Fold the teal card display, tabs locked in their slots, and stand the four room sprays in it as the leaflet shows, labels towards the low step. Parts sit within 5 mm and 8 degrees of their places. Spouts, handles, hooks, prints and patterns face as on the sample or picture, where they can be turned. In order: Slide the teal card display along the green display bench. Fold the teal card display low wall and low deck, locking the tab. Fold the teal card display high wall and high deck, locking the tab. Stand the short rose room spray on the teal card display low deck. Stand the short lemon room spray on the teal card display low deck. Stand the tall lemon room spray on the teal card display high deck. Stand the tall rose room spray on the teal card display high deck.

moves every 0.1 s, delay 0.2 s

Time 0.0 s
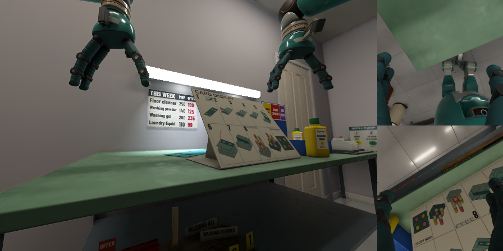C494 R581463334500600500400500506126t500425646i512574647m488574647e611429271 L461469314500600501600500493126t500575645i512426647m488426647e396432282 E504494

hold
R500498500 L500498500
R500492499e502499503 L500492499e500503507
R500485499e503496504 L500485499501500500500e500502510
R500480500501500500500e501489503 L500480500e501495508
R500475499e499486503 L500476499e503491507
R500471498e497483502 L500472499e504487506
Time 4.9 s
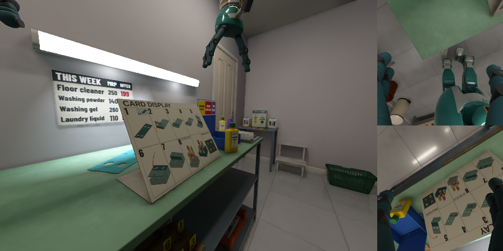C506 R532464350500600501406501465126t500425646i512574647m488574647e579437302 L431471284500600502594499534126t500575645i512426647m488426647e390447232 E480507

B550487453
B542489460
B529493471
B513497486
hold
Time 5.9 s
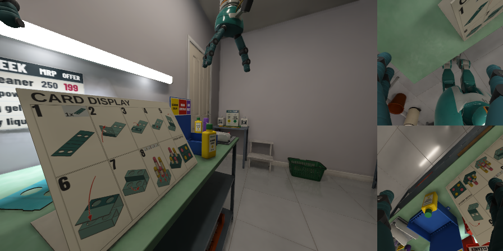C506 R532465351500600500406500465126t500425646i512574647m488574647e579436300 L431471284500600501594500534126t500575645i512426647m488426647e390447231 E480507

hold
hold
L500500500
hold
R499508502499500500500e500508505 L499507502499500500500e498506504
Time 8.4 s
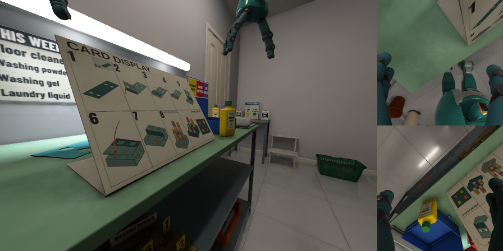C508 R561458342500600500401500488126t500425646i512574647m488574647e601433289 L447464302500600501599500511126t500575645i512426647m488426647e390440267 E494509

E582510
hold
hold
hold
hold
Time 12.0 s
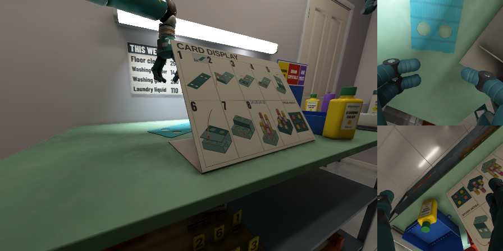C511 R603457309500600500404500529126t500425646i512574647m488574647e618432244 L483489377500600499580500440051t500535633i512468631m488468631e442445316 E517511

L501552510500501500500t500499500i500501500m500501500
L501550507t500499496i500499500m500499500
L500545504t500499497
L499533502
L500520501
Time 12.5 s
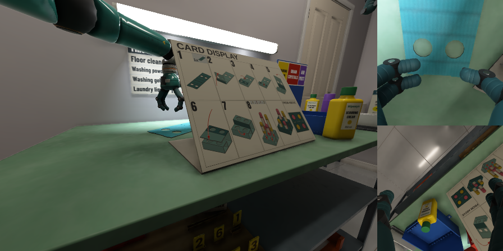C511 R603457309500600500404500529126t500425646i512574647m488574647e618432244 L483516383500600499578500438048t500533631i512468631m488468631e444459319 E517511

L501508501
hold
L500500500
hold
hold
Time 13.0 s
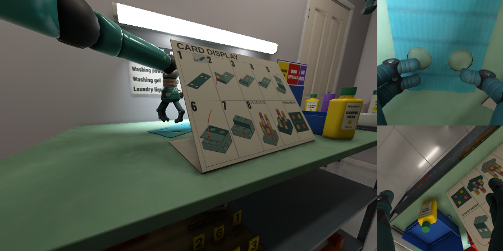C511 R603457309500600500404500529126t500425646i512574647m488574647e618432244 L483524383500600500578500438048t500533630i512468631m488468631e444461320 E517511

L500505500501501500500
L499512500
L499516501
L499516501
L500513501
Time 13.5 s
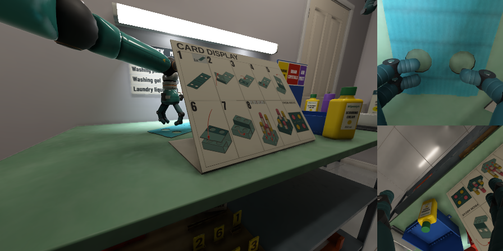C511 R603457309500600500404500529126t500425646i512574647m488574647e618432244 L483528383500600501578500437049t500533630i512468631m488468631e443463320 E517511

L500510500
L499508500
L499507500
L500504500
hold
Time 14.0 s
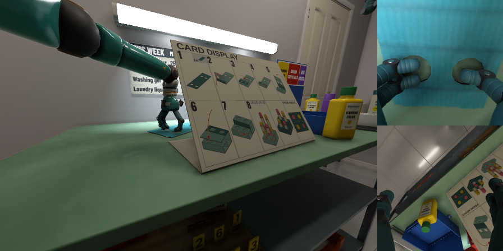C511 R603457309500600500404500529126t500425646i512574647m488574647e618432244 L483534384500600501578500437049t500533630i512468631m488468631e443466320 E517511

hold
Lt500497500i500504500m500504500
Lt500496500i500505500m500505500
hold
Lt500495500i500505500m500505500
Lt500494500i500505500m500505500
Li500505500m500505500
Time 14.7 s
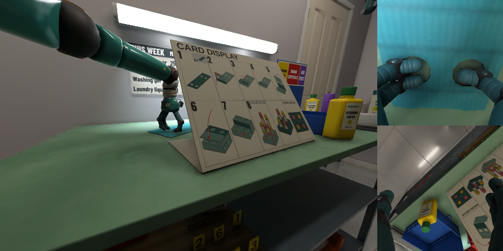C511 R603457309500600500404500529126t500425646i512574647m488574647e618432244 L483534384500600501578501437041t500529630i512472631m488472631e443466320 E517511

Li500505500m500505500
Lt500498500i500505500m500505500
Lt500503500i500505500m500505500
Li500506499m500500499
Li500506499
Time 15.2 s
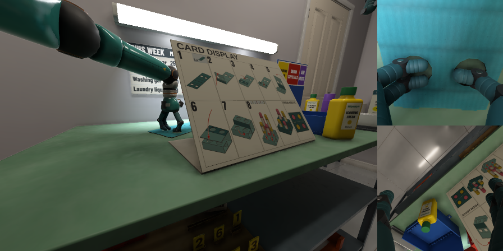C511 R603457309500600500404500529126t500425646i512574647m488574647e618432244 L483534384500600501578500437029t500524630i512478631m488478631e443466320 E517511

Li500506500
Lt500496499i500501499m500502500
Lt500493498i500501499m500505499
Lt500494498m500504499
Li500502498
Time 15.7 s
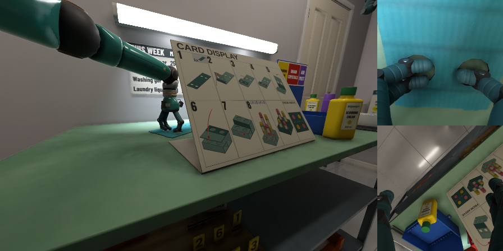C511 R603457309500600500404500529126t500425646i512574647m488574647e618432244 L483534383500600501578500437029t500527630i512483631m488479630e443466320 E517511

Lt500495498m500505498
Lt500494498i500503498
Li500504498m500506498
Lt500493498
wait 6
L495499495500498500500
L489498489500496500500
L482498482500493499500
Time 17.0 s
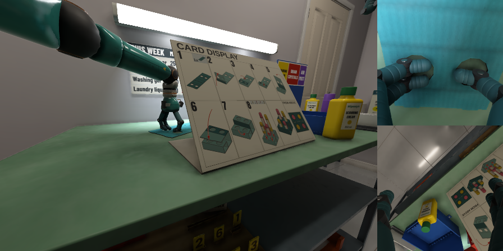C511 R603457309500600500404500529126t500425646i512574647m488574647e618432244 L482534383500600500578500438029t500526630i512481631m488478631e441466320 E517511

L479499476500491499500
L478500473500490500500t500493497m500507497
L479501472500490500500t500494497
L480501471500489500500e466489488
L481500470499488500500e470487487
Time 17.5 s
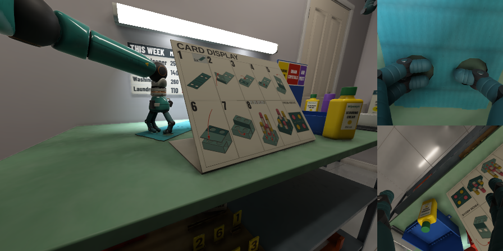C511 R603457309500600500404500529126t500425646i512574647m488574647e618432244 L472533370500600501587500451029t500525630i512481631m488478631e421461316 E517511

L484500469499488500500
L486500469500487500500
L488501468500487500500
L490500468499487500500
L492500468499486500500
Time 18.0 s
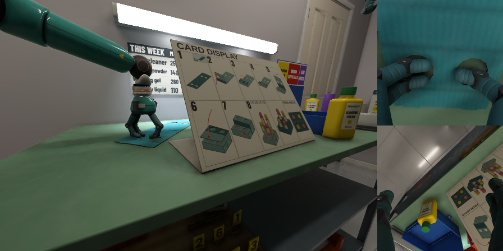C511 R603457309500600500404500529126t500425646i512574647m488574647e618432244 L463533353500600502596500473029t500526630i512481631m488478631e405455308 E517511

L495500468500486500500
L498500468500486500500
L500500469499486500500
L502500470499486500500
L504500470500487500500
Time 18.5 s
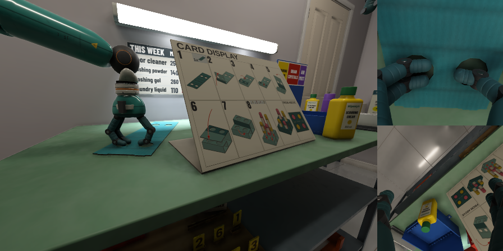C511 R603457309500600500404500529126t500425646i512574647m488574647e618432244 L461533336500600501600500499029t500526630i512481631m488479631e397453302 E517511

L506500470500487500500
L508500470499486500500t500493497m500508497e501495499
L510500470499486500500
L512500470500486500500t500494498m500507497
L513500471500486500500t500494497
